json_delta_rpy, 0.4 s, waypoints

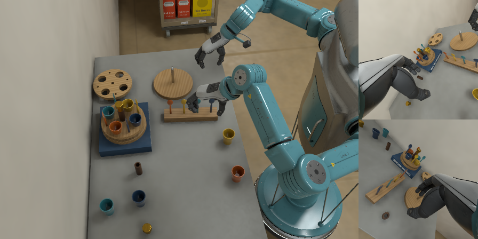R 514 -190 203, 0 0 -100, 99 17 0, 50, tips 15 15 125, 21 79 126, 4 79 125. L 538 121 312, 0 1 -100, -96 28 0, 60, tips 15 -11 125, 21 -85 126, 4 -87 125. Base. Camera 594 778 1170, 3 -58 -81, -100 -3 -2

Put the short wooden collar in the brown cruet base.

{"right": {"position": {"x": -25.0, "y": 6.6, "z": -151.0}, "rotation": {"roll": 0.2, "pitch": 0.1, "yaw": 8.2}, "grip": 0.46, "thumb": {"thumb_x": 0.1, "thumb_y": 1.8, "thumb_z": 0.0}, "index": {"index_x": 0.0, "index_y": -2.8, "index_z": 0.0}, "middle": {"middle_x": 0.0, "middle_y": -3.2, "middle_z": 0.0}}, "left": {"position": {"x": 79.4, "y": -57.1, "z": -135.8}, "rotation": {"roll": -0.5, "pitch": -0.6, "yaw": -13.1}, "grip": 0.66, "thumb": {"thumb_x": 0.1, "thumb_y": 2.7, "thumb_z": -0.2}, "index": {"index_x": 0.0, "index_y": -1.5, "index_z": -0.1}, "middle": {"middle_x": 0.0, "middle_y": 0.7, "middle_z": 0.0}}}
